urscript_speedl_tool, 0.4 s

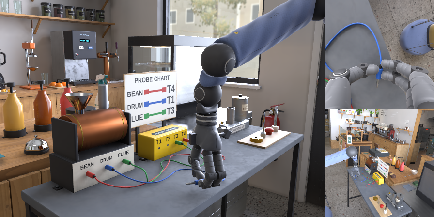R 121 374 806, -1 100 0, 38 0 -92, 4, tips 0 -14 157, 15 12 160, -15 14 160. Base. Camera 397, 0 19 98, 100 -1 0

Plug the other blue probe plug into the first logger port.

speedl(in_tool([0.020, -0.131, -0.109, 0.02, -0.03, 0.85]), a=5)
rq_move(255)
set_thumb([0.000, 0.000, 0.000])
set_index([0.000, 0.000, 0.000])
set_middle([0.000, -0.003, 0.000])
set_base([0.000, 0.000, 0.000])
